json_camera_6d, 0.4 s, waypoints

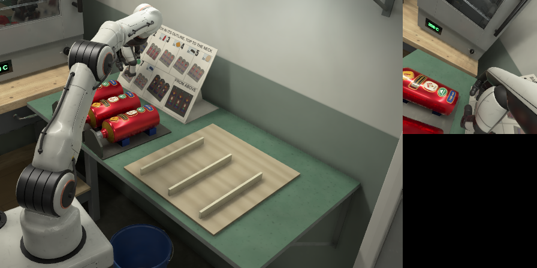R -295 -233 1828, -8 85 53, -56 -47 68, 15, tips 24 41 155, 24 92 156, 9 61 105, -14 57 94, -30 55 84. Base. Camera 949, 7 -83 -55
{"arm": {"position": [-0.295, -0.233, 1.828], "rotation": [-0.824, 0.243, -0.511, -0.561, -0.472, 0.680], "gripper": 0.015, "thumb": [0.024, 0.041, 0.155], "index": [0.024, 0.092, 0.156], "middle": [0.009, 0.061, 0.105], "ring": [-0.014, 0.057, 0.094], "little": [-0.030, 0.055, 0.084]}, "base": [0.000, 0.000, 0.000]}

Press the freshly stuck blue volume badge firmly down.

{"arm": {"position": [-0.305, -0.185, 1.859], "rotation": [-0.740, 0.321, -0.591, -0.668, -0.457, 0.587], "gripper": 0.016, "thumb": [0.024, 0.041, 0.155], "index": [0.024, 0.093, 0.157], "middle": [0.009, 0.062, 0.106], "ring": [-0.014, 0.057, 0.094], "little": [-0.030, 0.056, 0.084]}, "base": [0.000, 0.000, 0.000]}
